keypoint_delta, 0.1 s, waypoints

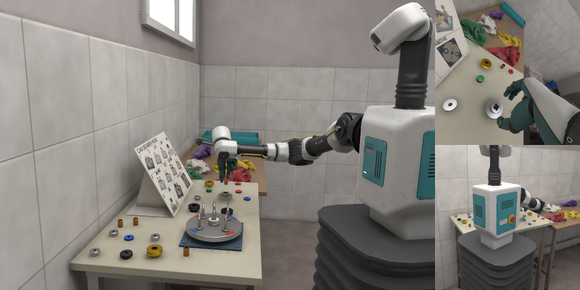R 37 423 1381, 0 100 0, 28 0 96, 47, tips 15 16 124, 24 78 126, 6 78 125, -10 41 65, -21 39 59. Base. Camera 1379, 0 20 98, 100 -2 0

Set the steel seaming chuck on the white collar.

R509517512496500498504499505t500500500i500500500m500501500r500500500l500500499 B500500500
